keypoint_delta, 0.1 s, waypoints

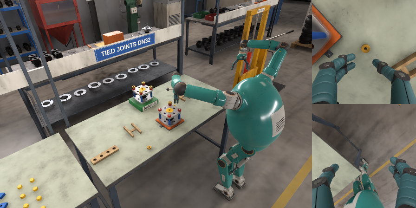R 751 890 1823, 1 100 0, 100 -1 -3, 121, tips 0 -70 145, 12 68 146, -12 68 147. L 127 1031 1532, 1 100 1, 4 -1 100, 40, tips 0 29 145, 12 -28 147, -12 -28 146. Base. Camera 1111, -3 57 82, 100 5 0

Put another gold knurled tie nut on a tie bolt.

R500500500504501498495500501t500499500i500500500m500500500 L508526515481500503519501498t500500500i500500500m500500500 B500500500
